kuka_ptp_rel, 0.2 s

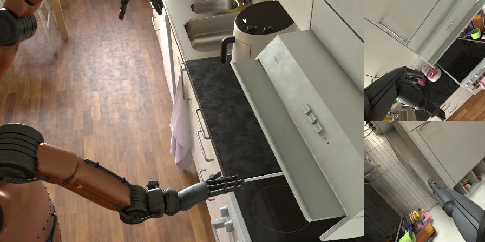R joints 6 38 -10 103 -16 -44 -4, 666 -266 1260, 69 0 -72, 72 -1 69, 22, tips 47 88 62, 22 118 84, 4 126 89, -15 122 82. L joints -26 37 -2 26 -29 88 12, 559 107 1601, 0 0 -100, -100 0 0, 81, tips 13 10 103, 18 -89 104, 3 -89 105, -11 -90 102. Torso joints 349. Camera 497 -1005 2179, 10 75 -65, 98 -19 -7

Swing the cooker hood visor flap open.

END
